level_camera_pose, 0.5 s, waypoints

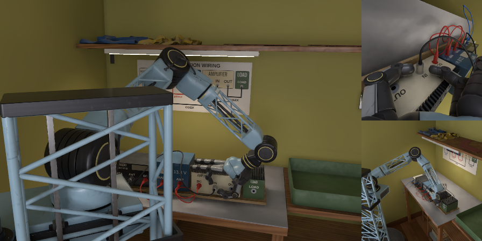R 142 581 1233, -64 71 29, -70 -70 15, 32, tips 0 -29 157, 30 125 156, 0 26 160, -30 125 157. Base. Camera 636, 0 24 97, 100 -1 0
R536645558436571529430430515032t500500500i500500500m500500500r500500500 B500500500

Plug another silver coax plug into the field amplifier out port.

R546624556445579527422440516056t500488506m500512506r500501499
